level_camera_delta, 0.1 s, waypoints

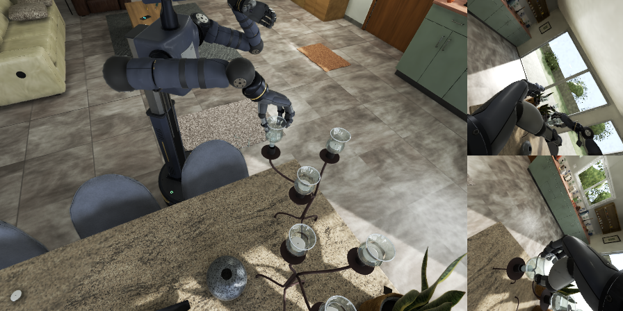R 134 527 550, 17 95 -27, 85 0 53, 37, tips 15 19 124, 21 69 126, 4 73 126, -13 71 122, -28 66 109. L 103 379 1014, -8 -13 -99, -98 -16 10, 96, tips 15 12 123, 21 -106 124, 4 -106 125, -13 -107 122, -28 -104 102. Camera 1087, 1 78 63, 100 -1 0

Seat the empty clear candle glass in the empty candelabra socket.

R500502501499500500485t500533490i499483495m501488496r501495499l500500500 L500500500
